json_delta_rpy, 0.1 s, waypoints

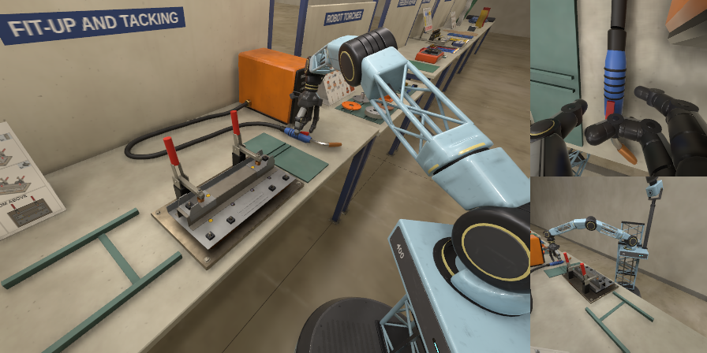R 359 -803 860, 4 20 -98, -50 -84 -19, 17, tips 0 -66 176, 30 34 180, 0 -25 119, -30 25 177. Base. Camera 472 284 1433, 4 -77 -64, -99 -10 5

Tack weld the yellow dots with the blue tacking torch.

{"arm": {"position": {"x": -0.2, "y": -0.3, "z": 13.5}, "rotation": {"roll": 0.3, "pitch": -0.2, "yaw": 0.4}, "grip": 0.12, "thumb": {"thumb_x": 0.0, "thumb_y": 0.4, "thumb_z": 0.0}, "index": {"index_x": 0.0, "index_y": -9.3, "index_z": -1.1}, "middle": {"middle_x": 0.0, "middle_y": 0.2, "middle_z": 0.0}, "ring": {"ring_x": 0.0, "ring_y": -0.4, "ring_z": 0.1}}}
